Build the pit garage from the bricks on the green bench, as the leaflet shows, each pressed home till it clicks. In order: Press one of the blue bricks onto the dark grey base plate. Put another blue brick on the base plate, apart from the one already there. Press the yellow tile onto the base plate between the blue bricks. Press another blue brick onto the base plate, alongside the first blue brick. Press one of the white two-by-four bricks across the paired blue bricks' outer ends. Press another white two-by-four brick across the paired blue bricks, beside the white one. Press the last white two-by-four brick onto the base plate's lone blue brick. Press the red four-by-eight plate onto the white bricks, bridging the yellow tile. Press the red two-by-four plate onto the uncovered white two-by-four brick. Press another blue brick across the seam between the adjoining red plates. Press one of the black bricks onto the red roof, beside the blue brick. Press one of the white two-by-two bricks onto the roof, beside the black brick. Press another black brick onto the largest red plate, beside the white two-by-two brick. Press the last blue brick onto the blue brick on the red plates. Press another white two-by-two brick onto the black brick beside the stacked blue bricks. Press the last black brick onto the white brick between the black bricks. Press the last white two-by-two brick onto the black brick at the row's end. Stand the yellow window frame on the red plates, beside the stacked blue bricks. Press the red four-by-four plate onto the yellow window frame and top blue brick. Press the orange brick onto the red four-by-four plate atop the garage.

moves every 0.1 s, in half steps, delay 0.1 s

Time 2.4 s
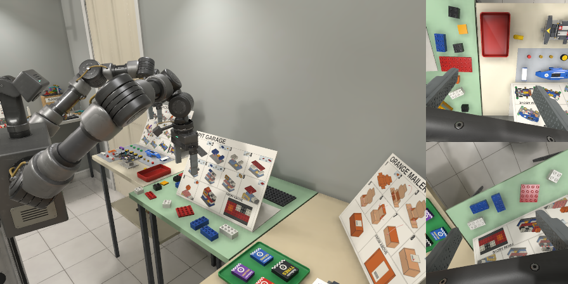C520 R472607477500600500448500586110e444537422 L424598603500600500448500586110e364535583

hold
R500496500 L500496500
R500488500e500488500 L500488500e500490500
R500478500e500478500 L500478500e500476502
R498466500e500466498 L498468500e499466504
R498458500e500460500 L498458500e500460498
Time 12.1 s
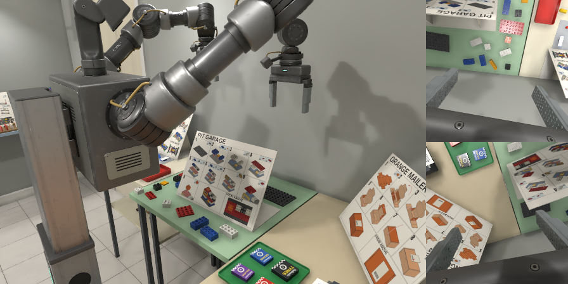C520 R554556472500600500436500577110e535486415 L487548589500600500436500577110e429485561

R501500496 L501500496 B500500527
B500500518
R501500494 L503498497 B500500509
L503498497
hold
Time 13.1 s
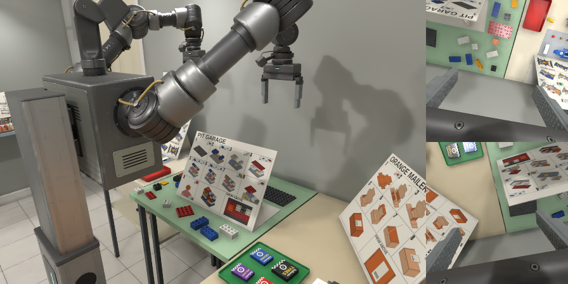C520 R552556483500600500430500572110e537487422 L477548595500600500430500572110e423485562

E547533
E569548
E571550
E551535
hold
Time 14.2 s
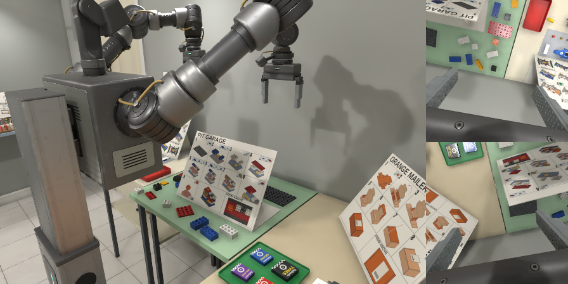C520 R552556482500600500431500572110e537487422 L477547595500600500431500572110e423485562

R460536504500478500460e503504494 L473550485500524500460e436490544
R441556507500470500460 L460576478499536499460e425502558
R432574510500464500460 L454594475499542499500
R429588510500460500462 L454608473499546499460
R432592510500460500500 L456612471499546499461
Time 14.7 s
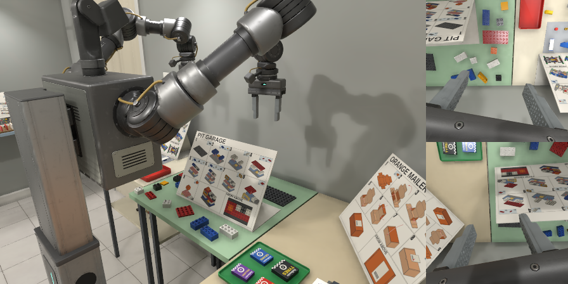C520 R537573484501600500413501550050e541492423 L467569589500600500457500590066e406488577

R431594508501460501500 L454618470500548500500
R429592507501460501500e516536546 L453616471500548500500e473562554
R428592508500458503500e511536558 L453614471500548500500
R429594507499460501500 L453614474499546499500
R431598503500460500500 L454618473499546499500
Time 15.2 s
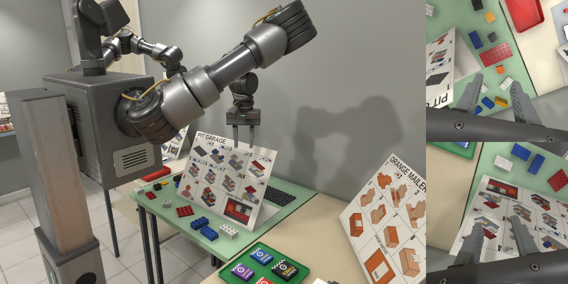C520 R518598486500600499401500514041e545502438 L455600581500600500500500600041e399504590

R436596497501460501500 L456618474500546500500e498580537
R440596487501458501500 L457616472500546500500e496596538
R443600476501458501500 L456616474500546500500e496598533
R448598464500460500500 L456616474500544500500e498604526
R453596457500460500500 L456616474500544500500e498602520
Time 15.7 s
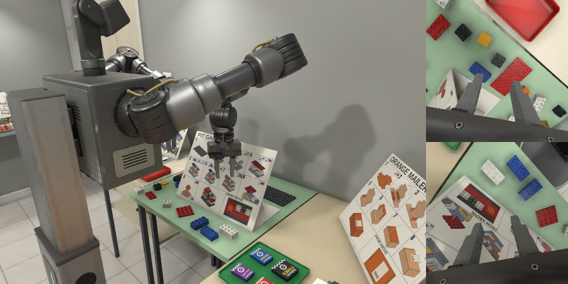C520 R502625482500600500403500476041e546522456 L443631574500600500542500591041e399528599

R457598450500460500500 L460612475500544500500e489606517
R459598447501462501500 L463604478500540500500e486602512
R462592450501464501500 L471586484500530500500
R467584454500466500500 L480564489501522499500
R475572465500472500500 L490534493501512499500
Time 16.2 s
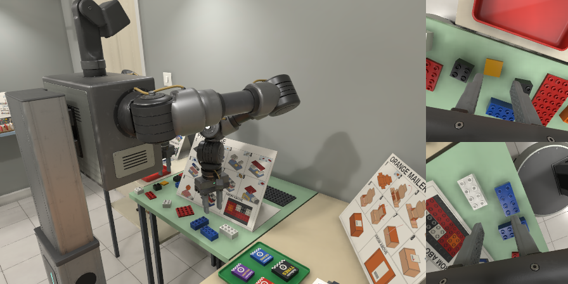C520 R492650469500600500417500444041e545550464 L435657569500600500569500573041e397551601

R483556475500480500500 L496512496
R491530486
R497510494
R499500499500500500500
hold
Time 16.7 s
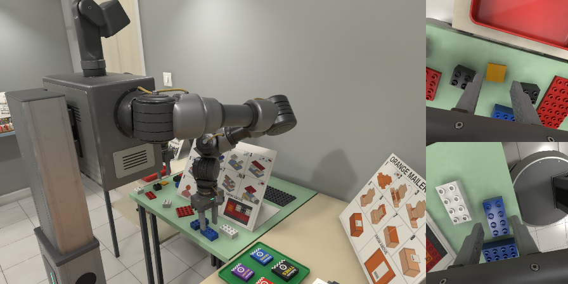C520 R490658466500600500422500437041e545560463 L434658569500600500570500572041e397553601

R500500500
hold
R500514500e503528483
R501540501e505562463
R501546501501500499500e502560469
R501530499
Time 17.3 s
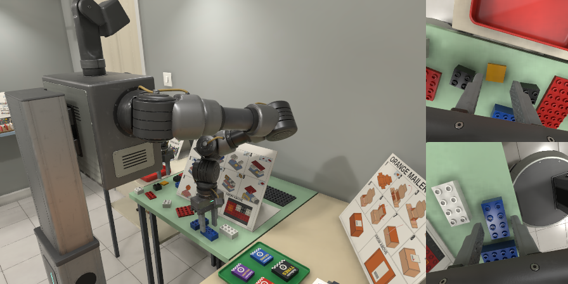C520 R490663466500600499422499437041e545569458 L434658569500600500570500572041e397552601

R500510500500498500460
hold
hold
hold
hold
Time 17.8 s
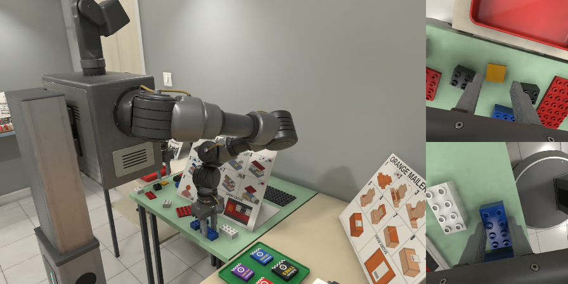C520 R490665466500600500423500437031e545570458 L434658569500600500570500572041e397552601

hold
R500484503
R502456507501496499500
R507426515500490500500
R513404529500482500500
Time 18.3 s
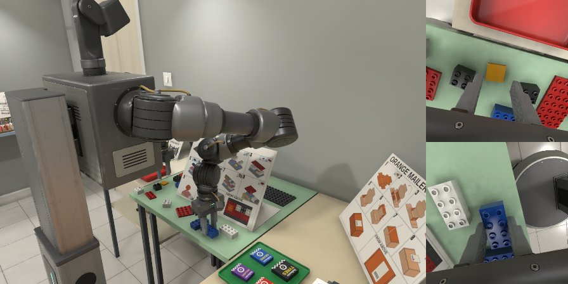C520 R490659467500600500424500435030e546562460 L434658569500600500570500572041e397552601

R519390538500476500500
R521380542500474500500
R523382545497476500500e500366489
R529382550499476499500e495370476
R538388556500482500500e499390458
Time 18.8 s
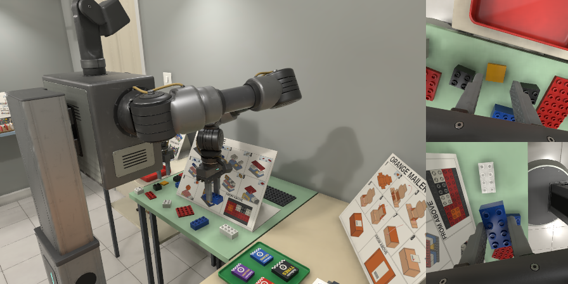C520 R496629477501600500440500420030e546529459 L434658569500600500570500572041e397552601

R548394563500490500500e498408453
R559404568499498501500e496426458
R566416570500506500500e492442468
R575424575500512500500e488452480
R581434578500518500500e477448498
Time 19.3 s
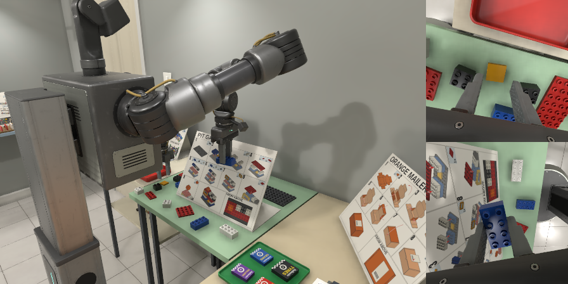C520 R510603495500600500443500418030e544510450 L434658569500600500570500572041e397552601

R588442582501524499500e473454513
R591454582501528499500e475476529
R591480582501526499500e478502546
R592512586501524499500e477524564
R578550578501518499500
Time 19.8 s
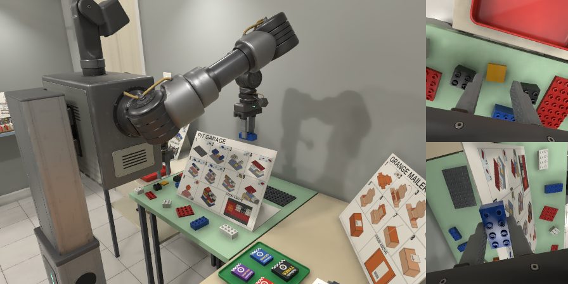C520 R534592516499600500426499432030e538506459 L434658569500600500570500572041e397552601

R559588565500510497500
R536614546500502497500
R520628531501496499500
R512634522501494499500
R509632520501494499500
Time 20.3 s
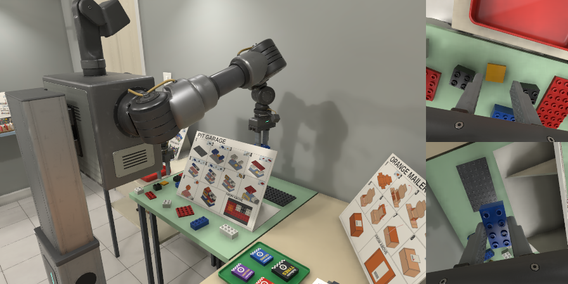C520 R546618530499600500423499436030e536528474 L434658569500600500570500572041e397552601

R509634522501494499500
R510634527
R509624525e464616540
R507612518
R504586510
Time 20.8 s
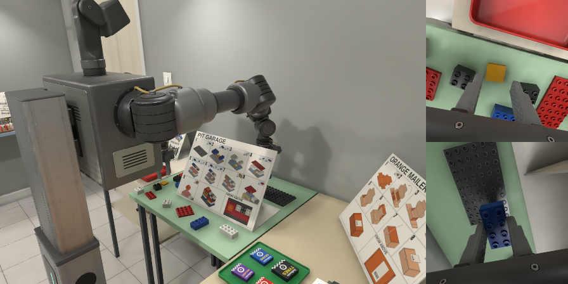C520 R549650537499600500425499434030e528556485 L434658569500600500570500572041e397552601

R500550503
R497524500
hold
hold
hold
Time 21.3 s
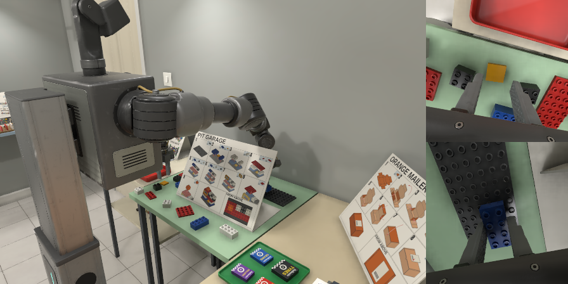C520 R549660538500600500425500434030e525562486 L434658569500600500570500572041e397552601

hold
R500510497
R499518496499502499500
R499518496 L500500500
R500512500
R500510500
